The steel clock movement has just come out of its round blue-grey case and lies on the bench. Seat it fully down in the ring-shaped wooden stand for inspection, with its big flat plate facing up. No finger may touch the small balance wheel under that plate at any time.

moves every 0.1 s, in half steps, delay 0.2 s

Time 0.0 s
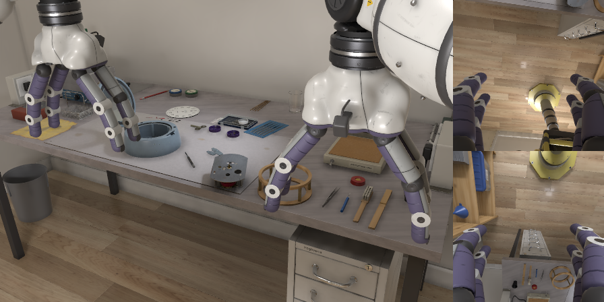C526 R542601398500600500408500540202t529383735i529616735m471616735r471384735e571540286 L411594471500600500592500460202t529617735i529383735m471383735r471617735e307537424

hold
R500496500 L500496500e498508511
R498484499e508498503 L499484497e496522528
R498470499e511494505 L498470499e497522538
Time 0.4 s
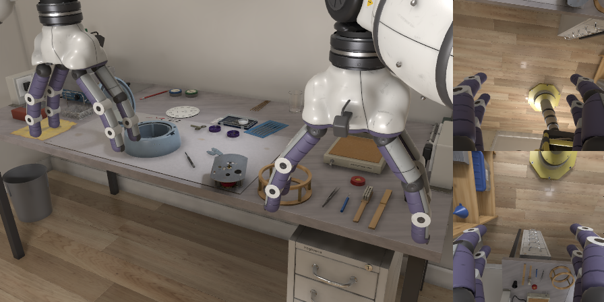C526 R542601398500600500408500540202t529383735i529616735m471616735r471384735e571540286 L411594471500600500592500460202t529617735i529383735m471383735r471617735e307537424

R499460497e508482505 L498460499e501514539
R500450500e506474506 L500452500e506508538
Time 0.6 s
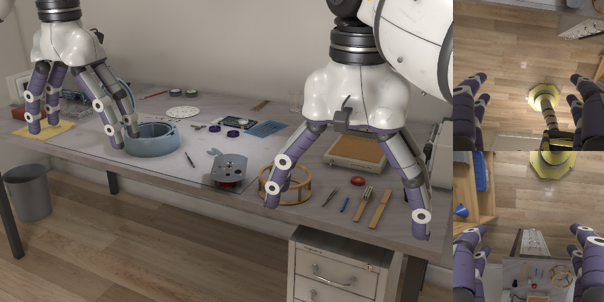C526 R542599398500600500408500540202t529383735i529616735m471616735r471384735e571540286 L411592471500600500592500460202t529617735i529383735m471383735r471617735e306539427

R500448500500500500500e503472507 L500450500e511500531
R502454501e501472506 L502456501e511492524
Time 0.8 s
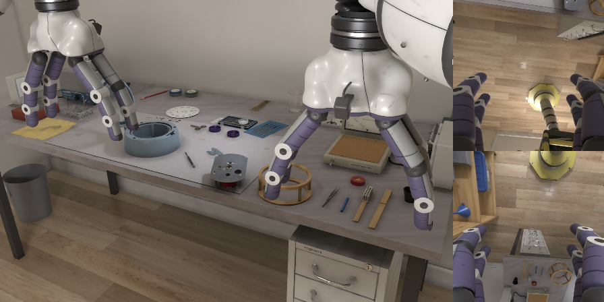C526 R542593397500600500408500540202t529383735i529616735m471616735r471384735e572538286 L411586471500600501592500460202t529617735i529383735m471383735r471617735e306541431

R500462500e502472504 L502462501e510488518
R500462500e502470504 L502462501e508486517
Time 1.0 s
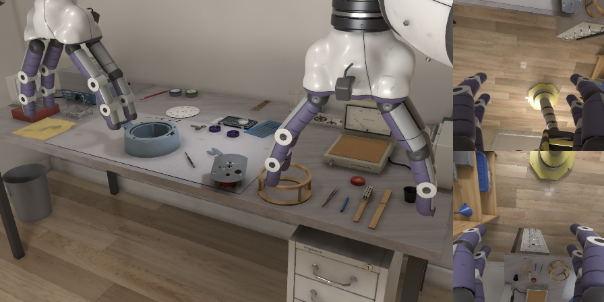C526 R542587398500600500408500540202t529383735i529616735m471616735r471384735e572534287 L411580471501600501592500460202t529617735i529383735m471383735r471617735e307540434

R500462500e502470504 L500464500e507484514
R500460500e502470504 L500464500e507484514
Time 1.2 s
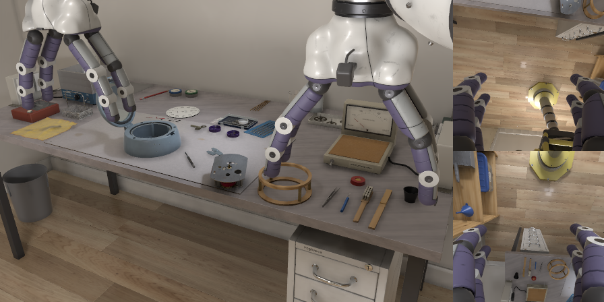C526 R542583397500600500408500540202t529383735i529616735m471616735r471384735e573531288 L411576471500600500592500460202t529617735i529383735m471383735r471617735e308539436

R499462502e502468504 L502462501e507484514
R499460502e502468504 L502460501e510482514
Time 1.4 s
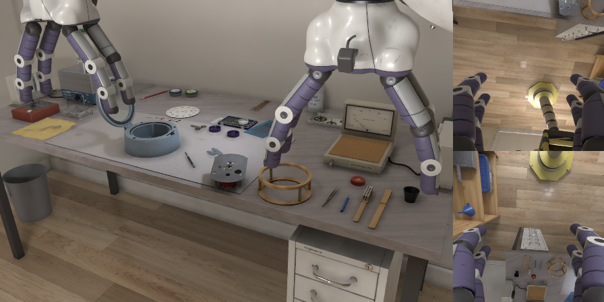C526 R542578397500600500408500540202t529383735i529616735m471616735r471384735e573528288 L411572471500600500592500460202t529617735i529383735m471383735r471617735e308537438

R500460500e502470504 L500460500e510484514
R502462501e504472505 L500462500e508480510
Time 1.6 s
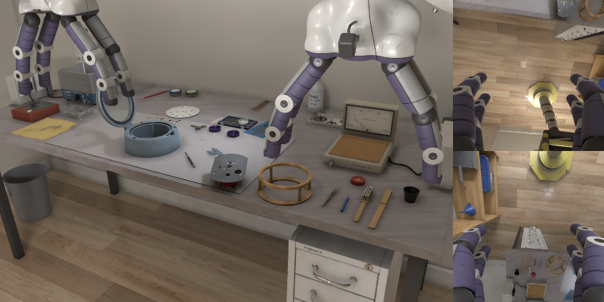C526 R542574398500600500408500540202t529383735i529616735m471616735r471384735e573524289 L411567471500600500592500460202t529617735i529383735m471383735r471617735e309535439

R502464501e506474506 L501466503e504470505
R500468500e508476505 L502468501e502464501
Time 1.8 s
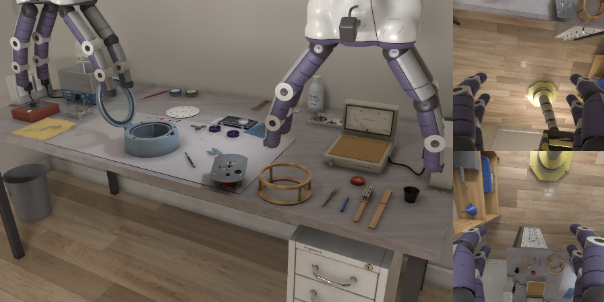C526 R542571398500600500408500540202t529383735i529616735m471616735r471384735e573521289 L411564471501600500592500460202t529617735i529383735m471383735r471617735e310534441

R500476500e508482505 L500476500e497468501
R502488501e508496505 L500488500e497482501
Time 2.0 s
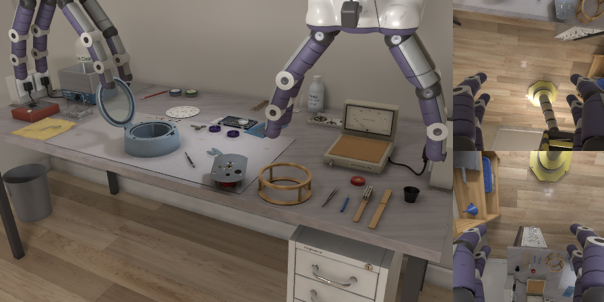C526 R542566398500600500408500540202t529383735i529616735m471616735r471384735e574518290 L411559471500600500592500460202t529617735i529383735m471383735r471617735e311530441

Re506506506
hold
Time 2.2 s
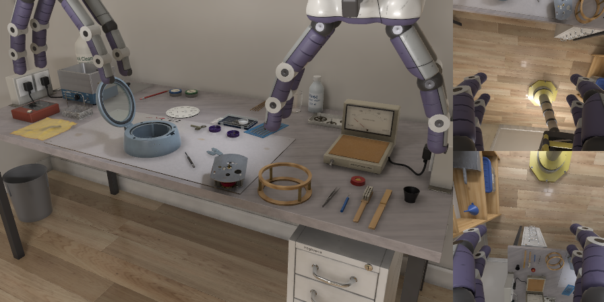C526 R542563398500600500408500540202t529383735i529616735m471616735r471384735e575516290 L411557471500600500592500460202t529617735i529383735m471383735r471617735e311527442

L500498500
hold
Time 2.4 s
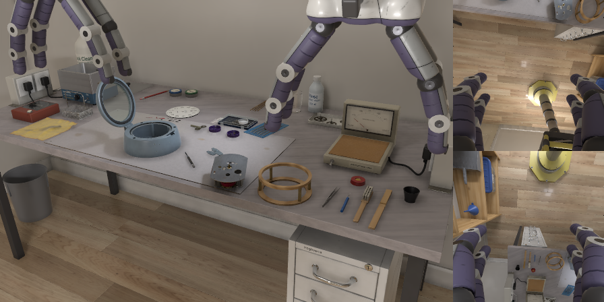C526 R542564398500600500408500540202t529383735i529616735m471616735r471384735e576516291 L411557471500600500592500460202t529617735i529383735m471383735r471617735e310526442

Lt500498500i500502500m500502500r500498500
L513500509t500488500i500512500m500512500r500488500e508488495
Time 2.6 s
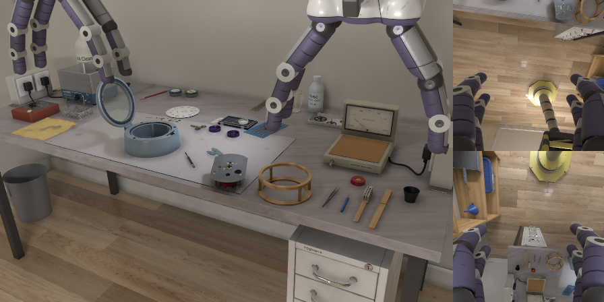C526 R542563398500600500408500540202t529383735i529616735m471616735r471384735e576517291 L411557471500600500592500460202t529617735i529383735m471383735r471617735e311526442

R500500500 L528502519503496499500r500488500e519472489
L548506529506494499500t500490500i500511500m500511500r500489500e531462485
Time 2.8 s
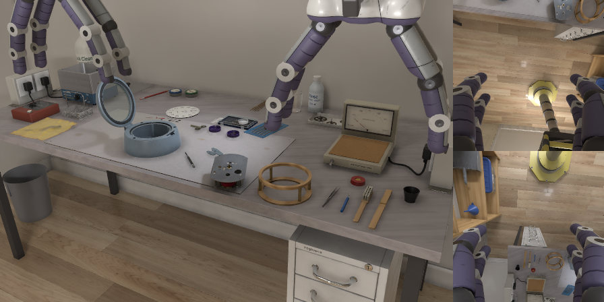C526 R542563398500600500408500540202t529383735i529616735m471616735r471384735e576516291 L411557471500600500592500460202t529616735i529384735m471384735r471616735e310526442

L561514538506494499500t500494500i500511500m500511500r500489500e544456481
L571524549507494497500t500495500i500511500m500511500r500489500e553458482
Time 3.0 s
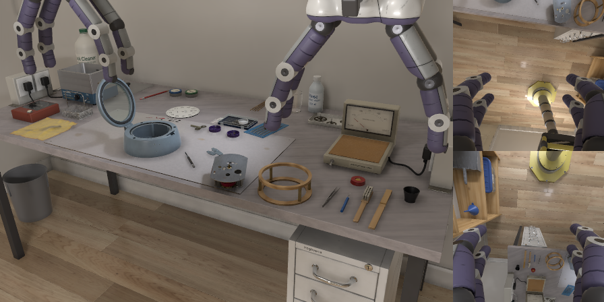C526 R542563398500600500408500540202t529383735i529616735m471616735r471384735e576516291 L415557474500600501592500462185t529605735i529395735m471395735r471605735e313523440

L577534550508494498500t500495500i500511500m500511500r500489500e559480493
L579544551509492497500t500493500i500511500m500511500r500489500e562500504
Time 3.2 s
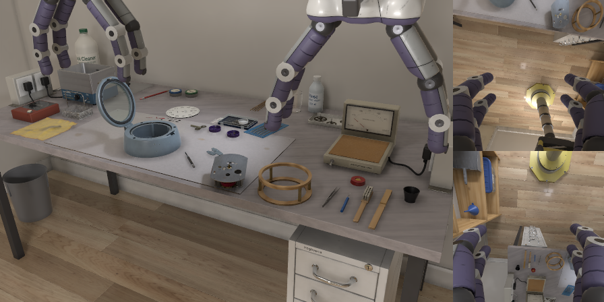C526 R542563398500600500408500540202t529383735i529616735m471616735r471384735e576516291 L423559478500600501593501464174t529601735i529402735m471402735r471598735e318519439

L577552550510492495500t500492500i500511500m500511500r500489500e556512510
L571556549510494495500t500492500i500511500m500511500r500489500e550518511
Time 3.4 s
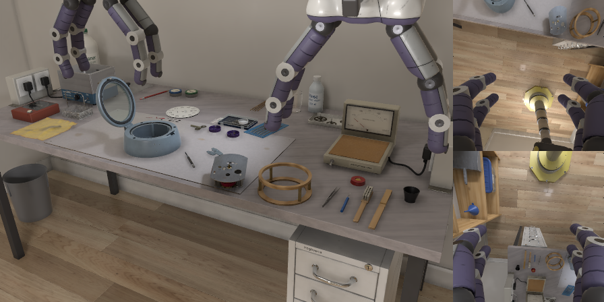C526 R542563398500600500408500540202t529383735i529616735m471616735r471384735e576516291 L431563484500600503594501466164t529598735i529408735m471408735r471592735e326516438

L570560546512494496500t500491500i500511500m500511500r500489500
L571566544512492496500t500491500i500511500m500511500r500489500
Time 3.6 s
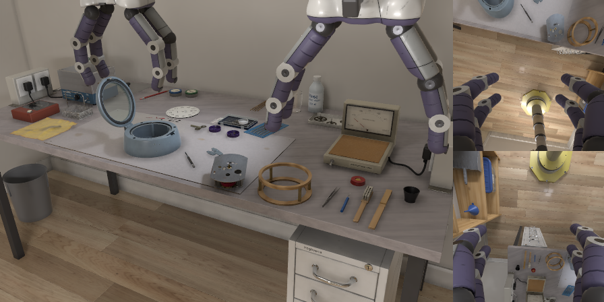C526 R542564398500600500408500540202t529383735i529616735m471616735r471384735e575516291 L439569489500600505595501469151t529592735i529415735m471415735r471584735e333518439

L565568543510492495500t500491500i500510500m500510500r500490500
L564572542510492495500t500491500i500505500m500505500r500495500
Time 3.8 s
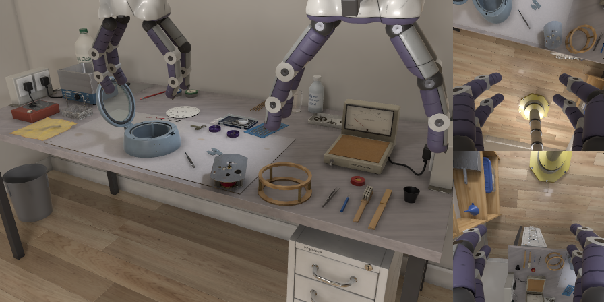C526 R542563398500600500408500540202t529383735i529616735m471616735r471384735e575516291 L447576495501600508596502472139t529586735i529422735m471422735r471578735e340520440

L564574542510492495500t500490500i500504500m500504500r500496500
L563574539510494495500t500490500
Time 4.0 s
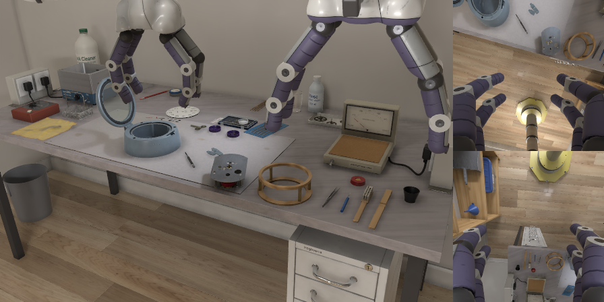C526 R542563398500600500408500540202t529383735i529616735m471616735r471384735e575516291 L452581498501600510597502474130t529582735i529427735m471427735r471573735e347523442

L559576538509494497500t500499500i500508500m500508500r500492500
L559578538509492497500t500500499i500501500m500501500r500499500
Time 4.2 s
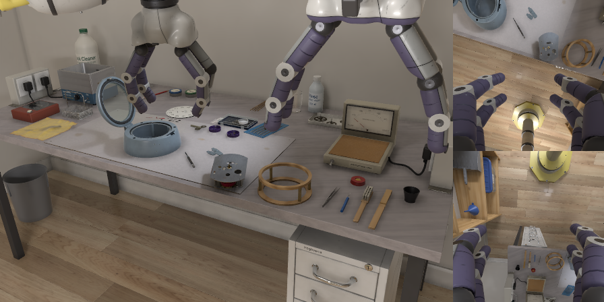C526 R542563398500600500408500540202t529383735i529616735m471616735r471384735e575516291 L461591504501599513598502478119t529574735i529430735m471430735r471570735e353527443

L559580538510492495500t500495500i500506500m500506500r500494500
L558582535510494495500t500496500i500497500m500497500r500503500
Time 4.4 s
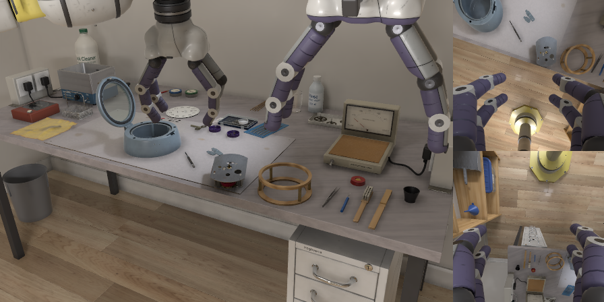C526 R542563398500600500408500540202t529383735i529616735m471616735r471384735e575516291 L467599508501599515598502481114t529573735i529433735m471433735r471567735e359531444

L555584536509494497500
L555582536509494497500
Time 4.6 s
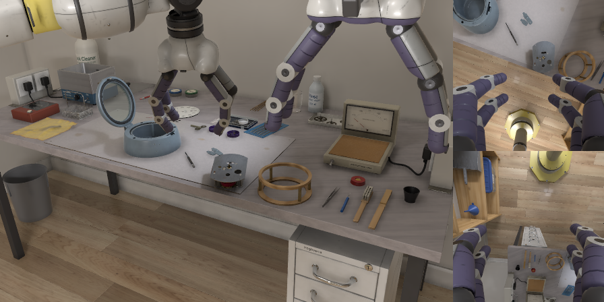C526 R542563398500600500408500540202t529383735i529616735m471616735r471384735e575516291 L473608512502598517599501484109t529570735i529434735m471434735r471565735e366535444

L555584536509496497500
L553580532508496495500
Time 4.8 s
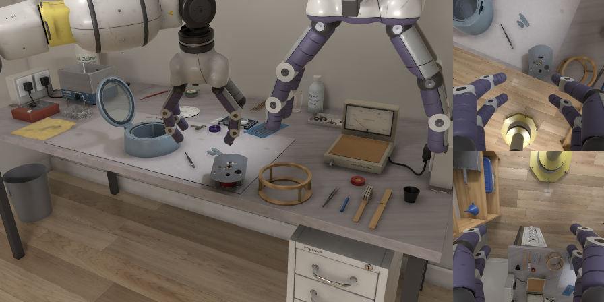C526 R542563398500600500408500540202t529383735i529616735m471616735r471384735e575516291 L479617516502598519599501486111t529569735i529432735m471432735r471568735e372541444

L548572529507496497500
L537556524
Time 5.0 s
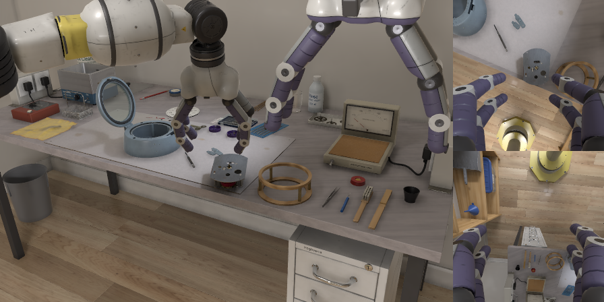C526 R542563398500600500408500540202t529383735i529616735m471616735r471384735e575516291 L485626520502598521599501488112t529569735i529431735m471431735r471569735e379547444

L528542519
L517524511
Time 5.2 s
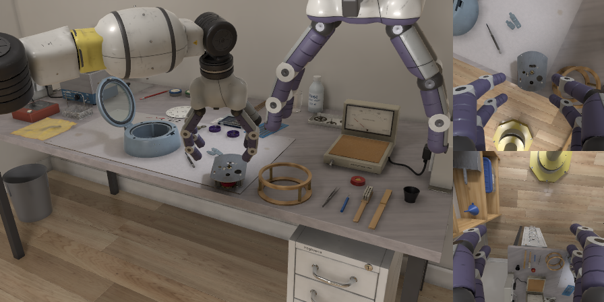C526 R542563398500600500408500540202t529383735i529616735m471616735r471384735e575516291 L488631523502598521599501489112t529569735i529431735m471431735r471569735e386553443

hold
L502500501504500498500
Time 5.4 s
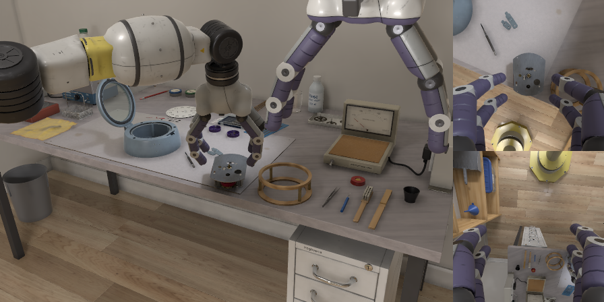C526 R542563398500600500408500540202t529383735i529616735m471616735r471384735e575516291 L492637525502598522599501489112t529569735i529431735m471431735r471569735e391557441

hold
L500502500
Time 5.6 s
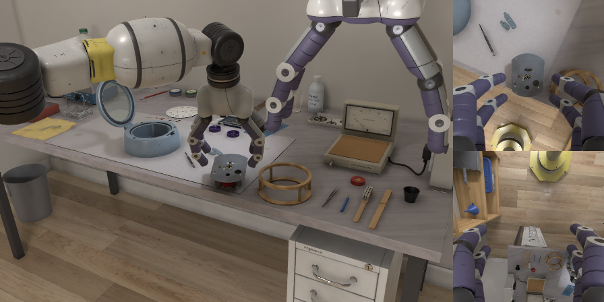C526 R542563398500600500408500540202t529383735i529616735m471616735r471384735e576516291 L492637525502597523599500489112t529569735i529431735m471431735r471569735e392557441

L499508502
L497516508
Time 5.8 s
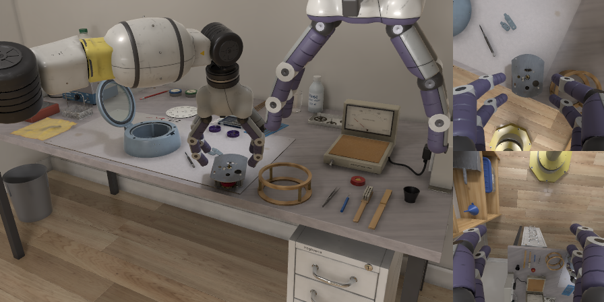C526 R542563398500600500408500540202t529383735i529616735m471616735r471384735e576516291 L492637525503597524599500489112t529569735i529431735m471431735r471569735e391557442

L497530512
L497544515
